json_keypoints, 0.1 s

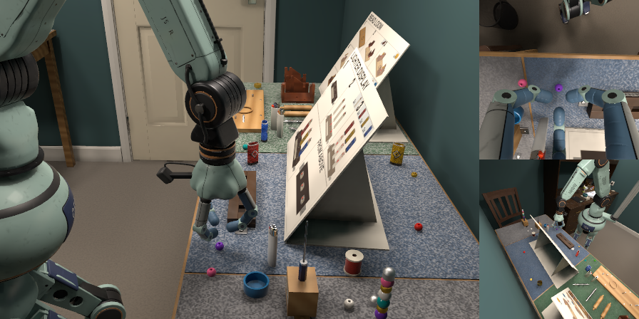R 308 -267 42, 0 0 -100, 77 63 0, 23, tips 0 -19 132, 17 10 133, -17 10 133. Base. Camera 112 -912 548, 30 83 -47, 94 -34 0
{"arm": {"points": [308.1, -267.4, 162.3, 291.3, -280.8, 42.3, 324.9, -253.3, 42.4], "thumb": [0.0, -19.4, 132.2], "index": [17.2, 10.0, 132.7], "middle": [-17.2, 10.0, 132.7]}, "base": [0.0, 0.0, 0.000]}

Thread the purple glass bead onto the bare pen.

{"arm": {"points": [307.7, -267.2, 138.0, 290.9, -280.6, 18.0, 324.7, -253.0, 18.1], "thumb": [0.0, -18.8, 131.6], "index": [17.3, 10.2, 132.8], "middle": [-17.4, 10.2, 132.8]}}
